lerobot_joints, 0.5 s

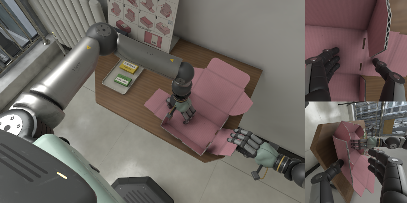R joints 75 56 -104 85 -21 53 45, 542 -154 123, -5 93 -36, -3 36 93, 61, tips 0 -41 145, 23 38 146, 0 38 146, -23 38 146. L joints 90 22 -113 89 -66 0 70, 536 110 20, 0 -1 -100, -6 100 -1, 83, tips 0 51 144, 23 -50 147, 0 -50 147, -23 -50 147. Torso joints 742. Base. Camera 185 -116 913, 31 35 -88, 68 -73 -6
{"right_j1.pos": 75.2, "right_j2.pos": 55.9, "right_j3.pos": -103.8, "right_j4.pos": 85.1, "right_j5.pos": -21.2, "right_j6.pos": 53.1, "right_j7.pos": 45.0, "right_grip.pos": 48, "right_thumb_x.pos": 0.0, "right_thumb_y.pos": -41.0, "right_thumb_z.pos": 145.0, "right_index_x.pos": 23.0, "right_index_y.pos": 37.8, "right_index_z.pos": 146.4, "right_middle_x.pos": 0.0, "right_middle_y.pos": 37.7, "right_middle_z.pos": 146.1, "right_ring_x.pos": -23.0, "right_ring_y.pos": 37.8, "right_ring_z.pos": 146.2, "left_j1.pos": 89.6, "left_j2.pos": 22.1, "left_j3.pos": -113.0, "left_j4.pos": 88.8, "left_j5.pos": -66.1, "left_j6.pos": 0.4, "left_j7.pos": 70.5, "left_grip.pos": 66, "left_thumb_x.pos": 0.0, "left_thumb_y.pos": 51.2, "left_thumb_z.pos": 144.5, "left_index_x.pos": 23.0, "left_index_y.pos": -49.6, "left_index_z.pos": 146.8, "left_middle_x.pos": 0.0, "left_middle_y.pos": -49.9, "left_middle_z.pos": 146.8, "left_ring_x.pos": -23.0, "left_ring_y.pos": -50.4, "left_ring_z.pos": 146.8, "t1.pos": 741.6, "forward.pos": 0.0, "left.pos": 0.0, "turn_left.pos": 0.0}

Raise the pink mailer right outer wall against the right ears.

{"right_j1.pos": 63.3, "right_j2.pos": 52.4, "right_j3.pos": -92.1, "right_j4.pos": 85.5, "right_j5.pos": -10.6, "right_j6.pos": 56.7, "right_j7.pos": 52.1, "right_grip.pos": 47, "right_thumb_x.pos": 0.0, "right_thumb_y.pos": -38.9, "right_thumb_z.pos": 144.1, "right_index_x.pos": 23.0, "right_index_y.pos": 38.4, "right_index_z.pos": 146.2, "right_middle_x.pos": 0.0, "right_middle_y.pos": 38.1, "right_middle_z.pos": 145.9, "right_ring_x.pos": -23.0, "right_ring_y.pos": 37.9, "right_ring_z.pos": 146.1, "left_j1.pos": 89.1, "left_j2.pos": 20.9, "left_j3.pos": -113.5, "left_j4.pos": 87.8, "left_j5.pos": -66.6, "left_j6.pos": 0.1, "left_j7.pos": 70.8, "left_grip.pos": 68, "left_thumb_x.pos": 0.0, "left_thumb_y.pos": 52.0, "left_thumb_z.pos": 145.1, "left_index_x.pos": 23.0, "left_index_y.pos": -52.5, "left_index_z.pos": 147.5, "left_middle_x.pos": 0.0, "left_middle_y.pos": -51.3, "left_middle_z.pos": 146.6, "left_ring_x.pos": -23.0, "left_ring_y.pos": -47.4, "left_ring_z.pos": 146.8, "t1.pos": 741.2, "forward.pos": 0.0, "left.pos": 0.0, "turn_left.pos": 0.0}
